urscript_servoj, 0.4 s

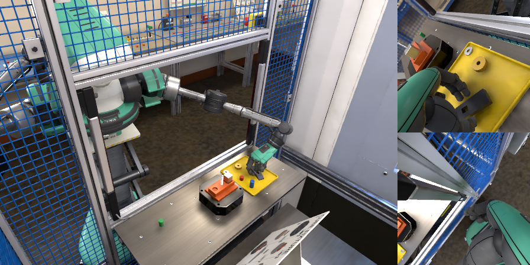R joints 107 58 -32 139 -58 108 -7, 281 -107 378, 18 79 -58, 35 -60 -72, 96, tips 15 -12 123, 21 106 124, 4 106 125, -13 107 122, -28 104 102. L joints 72 53 -49 39 99 -104 -121, 522 471 22, 8 -1 -100, 24 97 1, 34, tips 15 -22 124, 24 -71 125, 7 -71 125, -10 -40 66, -21 -39 59. Torso joints 192. Base. Camera 1100 -258 821, -67 48 -56, 57 82 2
servoj([1.8661, 1.0103, -0.5633, 2.4276, -1.0143, 1.8924, -0.1275]) # right
rq_move(0) # right
set_thumb([0.015, -0.012, 0.123]) # right
set_index([0.021, 0.106, 0.124]) # right
set_middle([0.004, 0.106, 0.125]) # right
set_ring([-0.013, 0.107, 0.122]) # right
set_little([-0.028, 0.104, 0.102]) # right
servoj([1.2650, 0.9179, -0.8547, 0.6860, 1.7334, -1.8120, -2.1107]) # left
rq_move(164) # left
set_thumb([0.015, -0.022, 0.124]) # left
set_index([0.024, -0.071, 0.125]) # left
set_middle([0.007, -0.071, 0.125]) # left
set_ring([-0.010, -0.040, 0.066]) # left
set_little([-0.021, -0.039, 0.059]) # left
set_torso([0.192])
set_base([0.000, 0.000, 0.0000])

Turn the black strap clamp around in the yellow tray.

servoj([1.8671, 1.0073, -0.5662, 2.4262, -1.0166, 1.8928, -0.1267]) # right
servoj([1.2642, 0.9107, -0.8535, 0.6734, 1.7283, -1.8101, -2.1180]) # left
set_thumb([0.016, -0.022, 0.124]) # left
set_index([0.024, -0.072, 0.125]) # left
